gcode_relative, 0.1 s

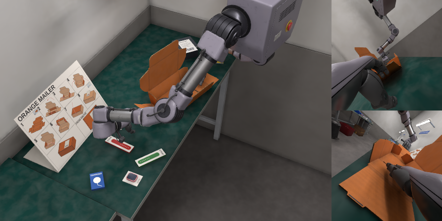R 335 -100 748, 1 19 -98, -4 98 19, 30, tips 55 104 74, 30 143 97, 5 155 100, -20 145 97, -44 122 86. L 323 393 843, -1 -51 -86, 3 86 -51, 61, tips 15 -9 124, 24 -86 125, 5 -86 125, -14 -86 122, -36 -86 110. Base. Camera -524 1213 2112, 45 -54 -71, -77 -64 0

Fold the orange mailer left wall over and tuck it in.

T1 G91 G1 X0.0 Y0.0 Z0.0 A0.0 B0.0 C0.0 S15.1
T2 G91 G1 X-0.9 Y-10.5 Z-0.8 A-1.7 B0.1 C0.0 S61.5
